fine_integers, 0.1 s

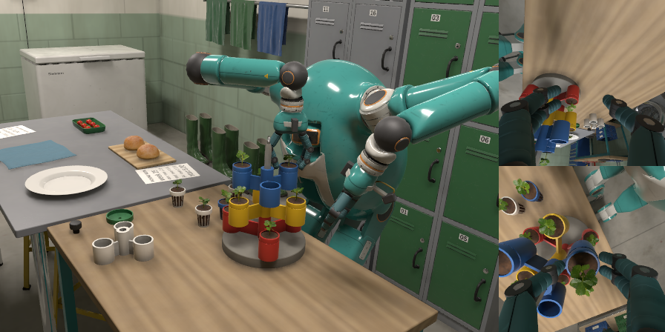R 295 115 234, -1 0 -100, -89 45 1, 50, tips 0 -34 146, 12 33 147, -12 34 147. L 379 365 201, 18 -40 -90, 91 42 0, 61, tips 0 40 146, 12 -39 147, -12 -39 147. Base. Camera 1118 1011 675, -57 -74 -35, -80 60 3
29543,11546,23433,16478,-26670,-68,4967,0,-3361,14581,1151,3279,14691,-1151,3353,14690,37924,36509,20066,14813,23074,-3421,6143,0,3990,14565,1151,-3852,14684,-1152,-3874,14685,0,0,0

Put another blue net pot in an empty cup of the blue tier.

29329,10683,25686,16478,-26675,-70,6144,0,-4009,14580,1151,3911,14691,-1152,3886,14690,37937,36514,20081,14813,23073,-3421,6208,0,4051,14566,1151,-3870,14687,-1151,-3952,14687,-5,25,-1
